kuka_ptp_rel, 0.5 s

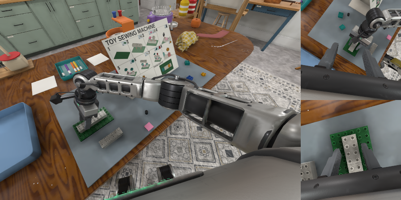R joints 62 -13 -76 57 -103 75 -54, 390 206 49, -21 40 -89, 88 47 0, 45. L joints 45 74 -3 125 -77 97 6, 367 285 349, 43 -37 -82, -65 -76 0, 54. Torso joints 377. Base. Head -14 52. Camera 113 -18 483, 60 -15 -79, -24 -97 0

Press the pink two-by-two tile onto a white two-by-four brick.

R: PTP_REL {A1 0.35, A2 16.93, A3 5.34, A4 23.61, A5 -3.82, A6 3.88, A7 21.10}
R: GRIP(50.1)
L: PTP_REL {A1 4.83, A2 -12.34, A3 -16.52, A4 9.94, A5 -12.03, A6 -1.30, A7 10.29}
SET_torso({t1 0.9})
